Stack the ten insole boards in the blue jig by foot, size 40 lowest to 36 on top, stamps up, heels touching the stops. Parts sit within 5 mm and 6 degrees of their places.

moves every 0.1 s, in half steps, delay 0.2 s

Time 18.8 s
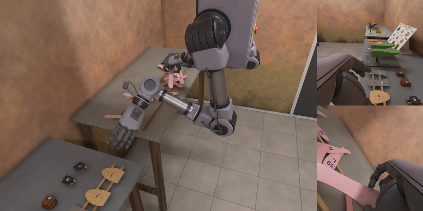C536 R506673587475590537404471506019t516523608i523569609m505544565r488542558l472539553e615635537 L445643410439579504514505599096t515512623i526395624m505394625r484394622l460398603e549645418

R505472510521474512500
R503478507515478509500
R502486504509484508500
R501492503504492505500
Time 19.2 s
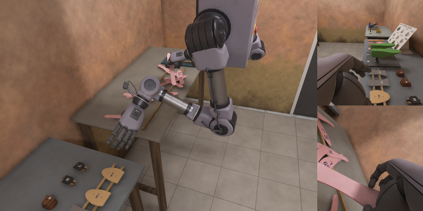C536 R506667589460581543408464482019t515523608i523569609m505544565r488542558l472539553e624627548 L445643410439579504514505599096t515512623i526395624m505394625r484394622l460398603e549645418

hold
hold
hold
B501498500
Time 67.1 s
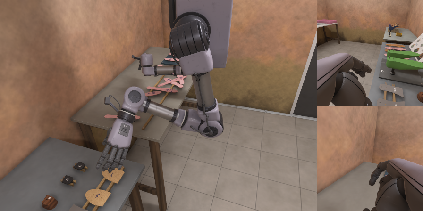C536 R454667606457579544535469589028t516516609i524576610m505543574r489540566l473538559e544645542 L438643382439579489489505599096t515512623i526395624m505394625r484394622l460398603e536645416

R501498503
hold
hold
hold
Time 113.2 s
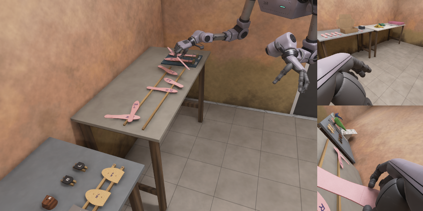C536 R518666621439579491442448437020t516522609i523569610m505544565r488542558l472539552e638644663 L633643469454579459439505579096t515512623i526395624m505394625r484394622l460398603e700645549

hold
B502499497
B508496487
B516490472
B525485457
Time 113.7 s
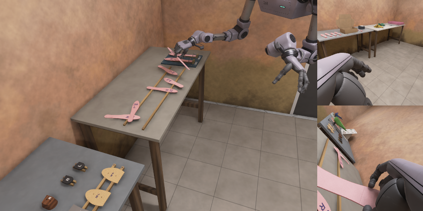C536 R517666624439579492441448438020t516522609i523569610m505544565r488542558l472539552e637644664 L631643470453579460441506580096t515512623i526395624m505394625r484394622l460398603e699645548

B532480444
B537476434
B540473428
B543471424
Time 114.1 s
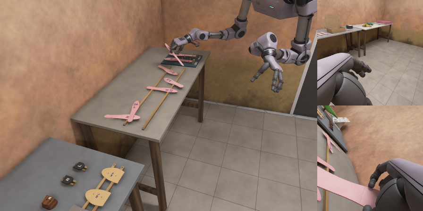C536 R510666645439579499434448446020t516522609i523569610m505544565r488542558l472539552e635644669 L604643479449579466451506587096t515512623i526395624m505394625r484394622l460398603e684645548

B542471425
B540472428
R502502501 B536475434
B531480444
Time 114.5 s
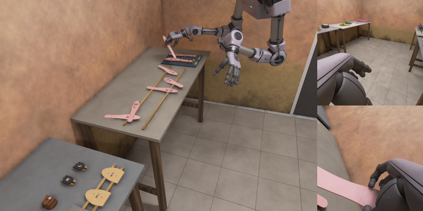C536 R505666685440579512424448462020t516522609i523569610m505544565r488542558l472539552e632644681 L560643502443579478471506595096t515512623i526395624m505394625r484394622l460398603e654645552

B526484455
B517490470
B509495485
hold
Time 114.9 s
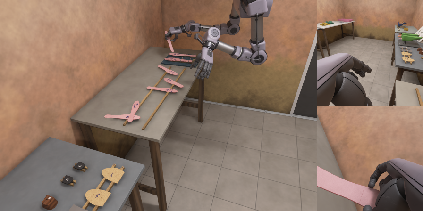C536 R507666715443579522418448474020t516522609i523569610m505544565r488542558l472539552e632644692 L532643525440579487487506599096t515512623i526395624m505394625r484394622l460398603e630645561

hold
hold
hold
hold
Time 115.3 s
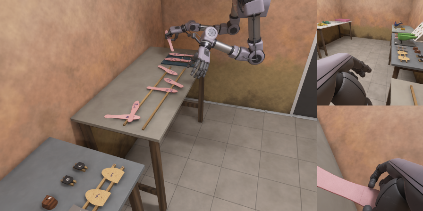C536 R507666716443579523418448475020t516522609i523569610m505544565r488542558l472539552e632644692 L531643526440579488487506599096t515512623i526395624m505394625r484394622l460398603e629645561

R504504500498496496500
R510510499496488491500
R519516500495480485500
R524522498492474481500
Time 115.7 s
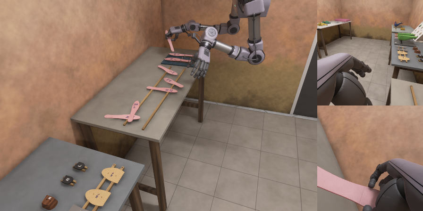C536 R508667715444580521418450474020t516522609i523569610m505544565r488542558l472539552e632644692 L531643526440579488487506599096t515512623i526395624m505394625r484394622l460398603e629645561

R528526496490470478500
R528526496491468476500
R526524495493468477500m500500501
R526526495494468475500r500500501l500500501
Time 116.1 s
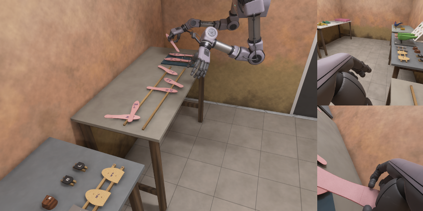C536 R514672714455589505418461459020t516522609i523569610m505544565r488542558l472539552e634638707 L531643526440579488487505599096t515512623i526395624m505394625r484394622l460398603e629645561

R526526495495470474500m500500502
R526526495497470475500r500500502l500499502
R526528495498468473500
R526528495499468474500m500500501
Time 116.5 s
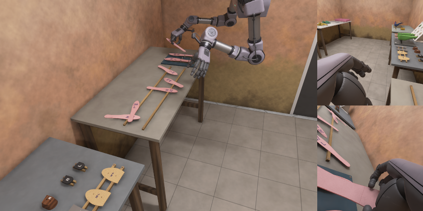C536 R520678712472596494423473442020t516522609i523569610m505544567r488542559l472539554e630634714 L531643526440579488487505599096t515512623i526395624m505394625r484394622l460398603e629645561

R525526494501470475500
R526528492504470474500
R526528492504470474500
R524528491505470475500
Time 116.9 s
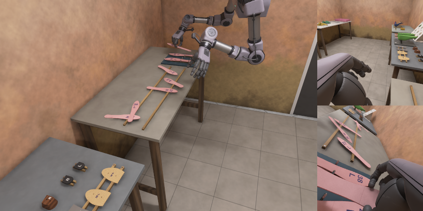C536 R526684711488599490433485427020t516522609i523569610m505544568r488542560l473539554e624634715 L531643526440579488487505599096t515512623i526395624m505394625r484394622l460398603e629645561

R520526493504476481500
R513524494504484486500
R507522497502492492500
R503524499
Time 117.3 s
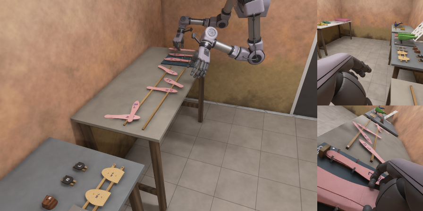C536 R531690710506600493447497415020t516522609i523569610m505544568r488542560l473539554e614636710 L531643526440579488487506599096t515512623i526395624m505394625r484394622l460398603e629645561

R502528501m500500499r500500499l500501499
R500530500m500500498
R498528499
R500524500r500500499l500500499
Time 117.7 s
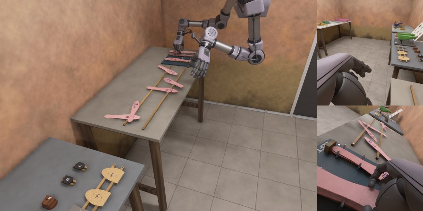C536 R532696710508599493449498414020t516522609i523569610m505544567r488542559l472539554e612637707 L531643526440579488487505599096t515512623i526395624m505394625r484394622l460398603e629645561

R504518500
R507512497
R508508495
R507504497
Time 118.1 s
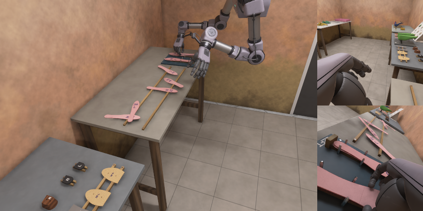C536 R532699709508599494448498414020t516522609i523569610m505544566r488542558l472539553e611637706 L531643526440579488487505599096t515512623i526395624m505394625r484394622l460398603e629645561

hold
hold
hold
Rt501503499i500497499
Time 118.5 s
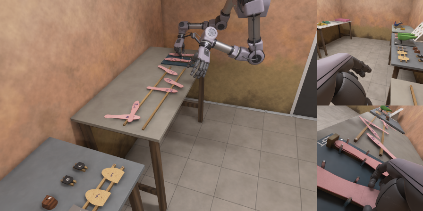C536 R533700709508600494448499414020t515522609i523569610m505544566r488542558l472539553e612638706 L531643526440579488487505599096t515512623i526395624m505394625r484394622l460398603e629645561

Rt500501500i500499500
Rt500499500i500501500
hold
Rt500498500i500502500
Rt500498500i500502500
Rt500496500i500505500m500499504r500499504l500499503
Rm500500506r500499505l500499504
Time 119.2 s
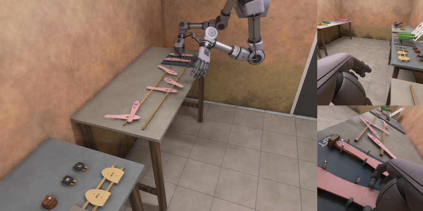C536 R533700709508599494448499414021t515521609i523570610m505544566r488542558l472539553e613638706 L531643526440579488487505599096t515512623i526395624m505394625r484394622l460398603e629645561

Rm500500506r500499506l500499505
Rm500500505r500499504l500499504
Rt501500500
R500496500
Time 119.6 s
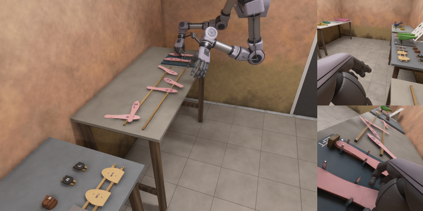C536 R533700709508599494448499414027t515517609i523575610m505544571r489541563l473538557e613638706 L531643526440579488487505599096t515512623i526395624m505394625r484394622l460398603e629645561

R500490500r500500501
R500474500
R500458500501500503500
R498446496500502507500
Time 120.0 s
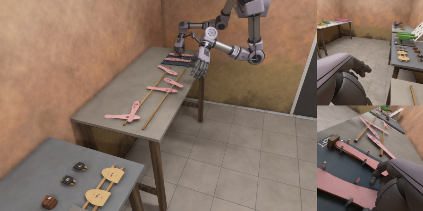C536 R533699709508600494448499414027t516517609i523575610m505543574r489540565l473537559e613638706 L531643526440579488487505599096t515512623i526395624m505394625r484394622l460398603e629645561

R492444493502504513500
R486450489504506521500
R481458484506508529500
R479464480505510534500
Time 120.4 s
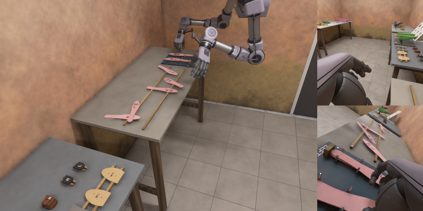C536 R532687708501600495447496415027t516517609i523575610m505543574r489540566l473537559e620636710 L531643526440579488487505599096t515512623i526395624m505394625r484394622l460398603e629645561

R479466480506510536500
R479466480509510536500
R479468480507508535500
R477468479507508535500
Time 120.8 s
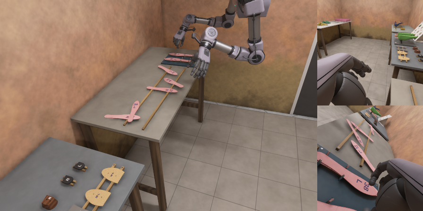C536 R526679705476597501443487419027t516517609i523575610m505543574r489540566l473537559e629637709 L531643526440579488487505599096t515512623i526395624m505394625r484394622l460398603e629645561

R477466479509510536500
R478468478510510534500
R479470480511510532500
R482476487509508524500
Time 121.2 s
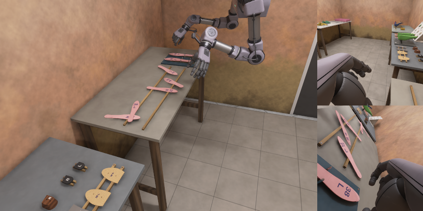C536 R522673701456590508443479421027t516517609i523575610m505543574r489540566l473537559e634639705 L531643526440579488487505599096t515512623i526395624m505394625r484394622l460398603e629645561

R489484491506504517500
hold
hold
R500500500
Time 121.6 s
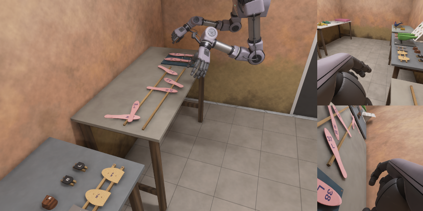C536 R517667698441579516443473423027t516517609i523575610m505543574r489540566l473537559e637642698 L531643526440579488487506599096t515512623i526395624m505394625r484394622l460398603e629645561

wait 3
B500503499
B503510495
B507521489
B511533483
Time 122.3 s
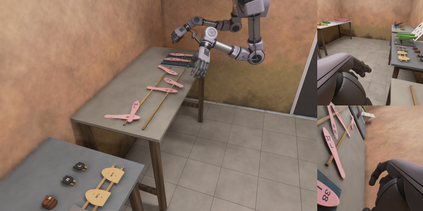C536 R517667698441579516443473423027t516517609i523575610m505543574r489540566l473537559e637641696 L531643526440579488488505599096t515512623i526395624m505394625r484394622l460398603e628645560

B514544477
B517553473
B519558470
B521563468
